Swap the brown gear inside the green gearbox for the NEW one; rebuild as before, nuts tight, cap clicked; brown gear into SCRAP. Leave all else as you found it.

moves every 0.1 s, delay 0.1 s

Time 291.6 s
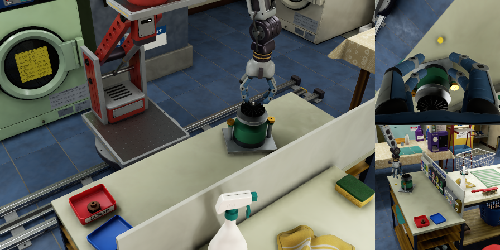C537 R561700548500600500599500486045t519469647i518529647m482529647r482470647e532548574

R507539507t500505500i500495500m500495500r500505500
R503526503500501499500t500505500i500496500m500497500r500504500
R501513501t500503500i500495499m500495499r500505499
Rt500508497i500488496m500487496r500513496
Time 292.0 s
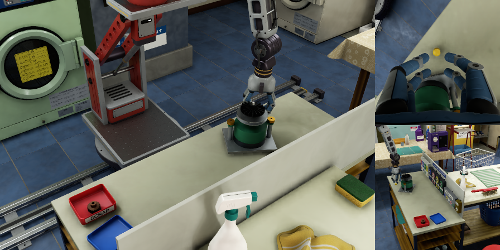C537 R564715551500600500599500483028t519477647i518522647m482522647r482478647e539563573

Rt500501500i500499500m500499500r500501500
Ri500503501m500504501r500496501
Ri500506502r500494502
hold
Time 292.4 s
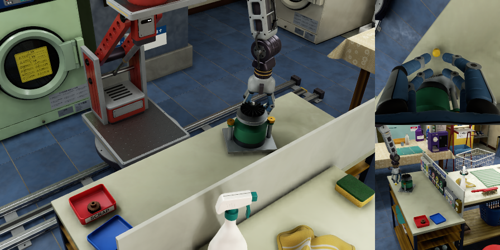C537 R564715551500600500599500483023t519480646i518519646m482519646r482481646e539564573

hold
R499508500
R498516500
R498518500
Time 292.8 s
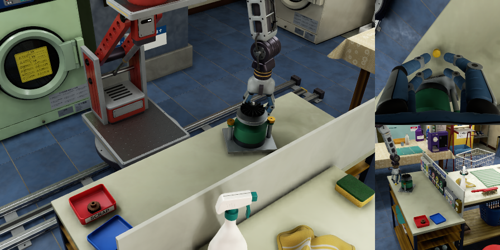C537 R564717551500600500599500483025t519479646i518521646m482521646r482480647e539565573

R499513500t500501500i500499500m500499500r500502500
R500508500t500505500i500495500m500495500r500505500
R500503500500499500500t500508500i500492500m500492500r500505500
R500500500500500500500t500505500i500495500m500494500r500505500
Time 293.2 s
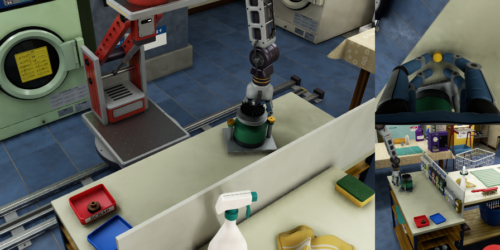C537 R563722551500600500599500483020t519482647i518518647m482518646r482482647e540570572

Ri500498500m500495500r500505500
Rm500498500r500503500
Rt500505498i500493497m500496498r500505498
Rt500508497i500488495m500492496r500508496
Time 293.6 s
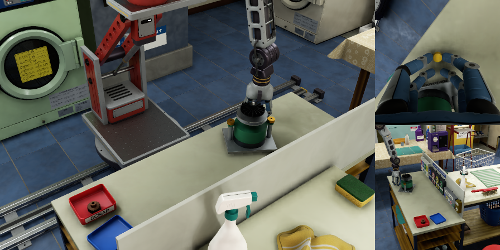C537 R563722551500600500599500483016t519485647i518517647m482513646r482487647e540570572

Rt500510496i500485494m500489495r500511495
hold
Rt500510496
R500499500
R500494500
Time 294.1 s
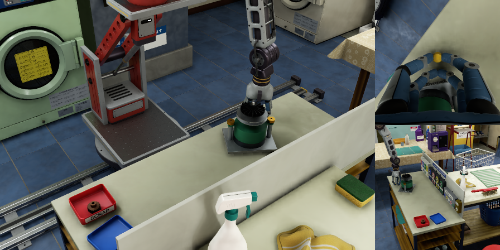C537 R563722551500600500599500483013t519486646i518515646m482506643r482494644e540570572

R500486500
R500472499
R500459497
R498448493
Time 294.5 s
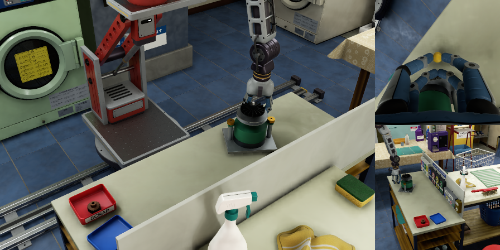C537 R563716551500600500599500483013t519486646i518515646m482506643r482494644e539564573

R496443488
R493443480
R491447472
R488455462
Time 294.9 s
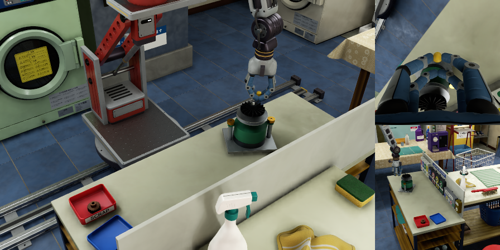C537 R562693546500600500599500483013t519486646i518515646m482506643r482494644e531545575

R485464455
R483479450
R484492452
R488503464
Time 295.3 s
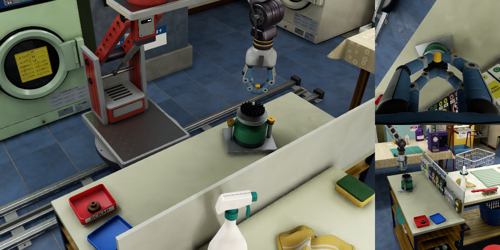C537 R556677527500600500599500483013t519486646i518515646m482506643r482494644e520538571

R493508478
R497507490
hold
hold
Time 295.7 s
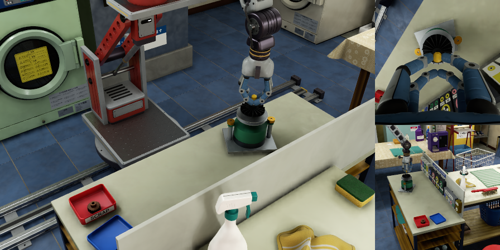C537 R552679516500600500599500483013t519486646i518515646m482506643r482494644e517543565

hold
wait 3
R500501500t500518492i500475489m500484492r500516492
R500503500t500529484i500462477m500471481r500529481
R500505500t500533479i500456470m500466474r500534474
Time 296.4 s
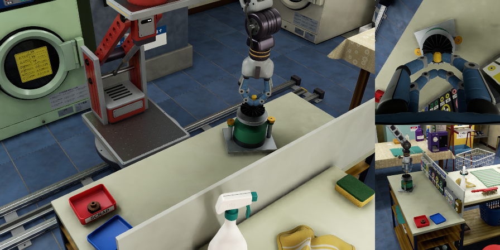C537 R552679516500600500599500483012t519486646i518515646m482506643r482494643e517543565

R500505500t500533479i500455469m500466474r500535474
R500505500
R500505500t499532480m500466475r500534474
R500506501
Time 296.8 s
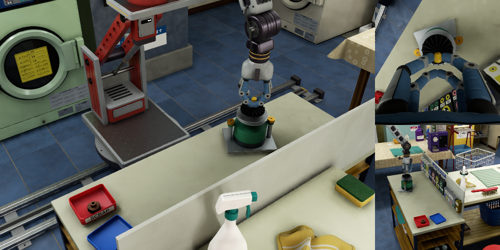C537 R552681516500600500599500483011t519488646i518515646m482505642r482495643e518544564

R500506501
R501507500
R501505499
R500505499
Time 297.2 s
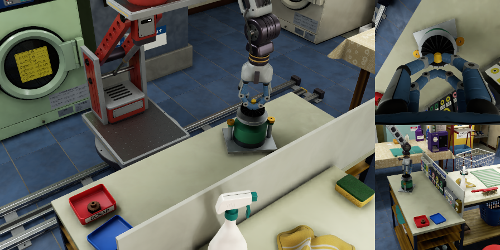C537 R552684517500600500599500483011t518488646i518514646m482504642r482495643e518546564

hold
hold
R500508500
R500511500
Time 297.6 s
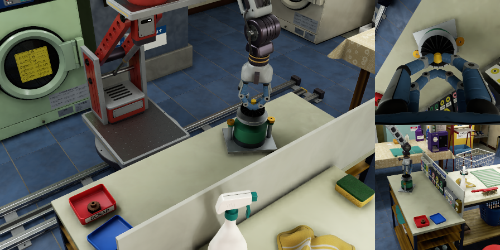C537 R552684517500600500599500483011t518488646i518514646m482504642r482495643e518546563

R500510500
hold
hold
R500505500
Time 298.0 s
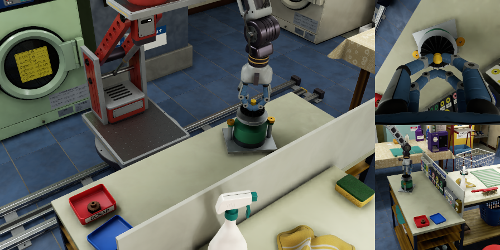C537 R552685517500600501599500483010t518487646i518514645m482504642r482495643e518547563

R500501501
R499499501
R499497500
R500498500
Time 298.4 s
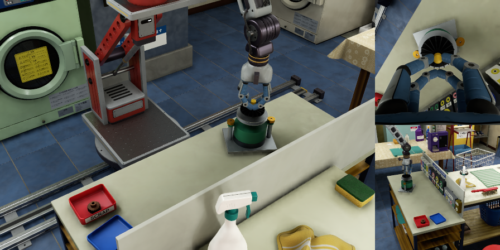C537 R552684517500600500599500483011t518488646i518515646m482504642r482495643e518546563

Ri500454468
R500499500
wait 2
Rt500517492i500474487m500481489r500519489
R500500500t500501500i500499500m500499500r500501500
Rt500499500i500500501m500501500r500499500
Ri500500499
Rt500500499i500500499m500500499r500500499
Rt500500499i500500499
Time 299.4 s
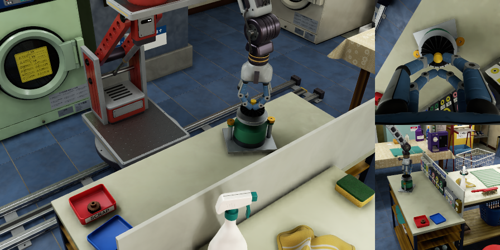C537 R552684517500600500599500483016t518485646i518517647m482507643r482493644e518546564

Rt500496500i500504500m500504500r500496500
Rt500493500i500505500m500510502r500490502
Rm500511503r500489503
R500498500t500498501i500501500m500509503
R500488500r500495502
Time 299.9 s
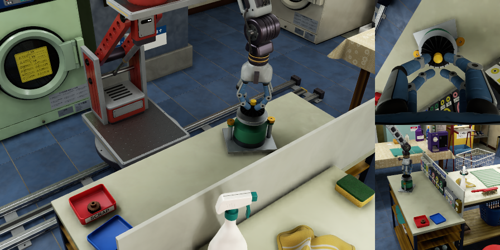C537 R552684517500600500599500483026t518479646i518522646m482515644r482485645e518546564

R500475500t500498501i500502500m500506501r500494501
R500459500t500494500i500505500m500508500r500492500
R500449500t500491500i500509500m500511500r500490500
R500454500t500489500i500511500m500511500r500489500
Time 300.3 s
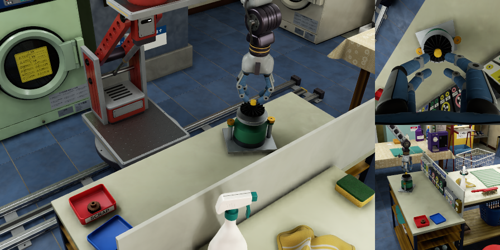C537 R552674517500600500599500483031t518477647i518523646m482522646r482477647e516539567

R500469500t500489500i500511500m500512500r500488500
R500485500t500489500i500511500m500512500r500488500
Rt500489500i500511500m500512500r500488500
R500500500
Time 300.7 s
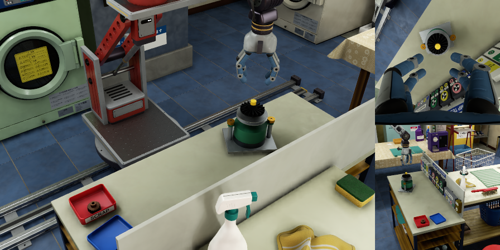C537 R552659517500600500599500483057t518463647i518536647m482536646r482464647e512530572

Ri500505500
hold
hold
hold
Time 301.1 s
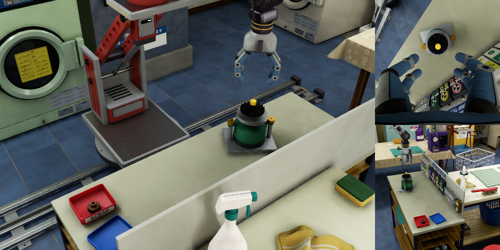C537 R552659517500600500599500483072t518456647i518544647m482544646r482456647e512530572

hold
hold
hold
hold
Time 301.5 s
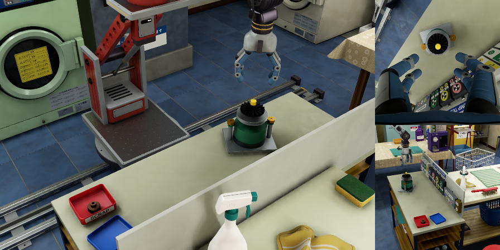C537 R552659517500600500599500483072t518456647i518544647m482544646r482456647e512530572

hold
hold
hold
hold
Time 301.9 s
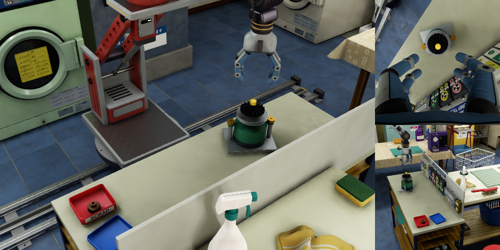C537 R552659517500600500599500483072t518456647i518544647m482544646r482456647e512530572

done
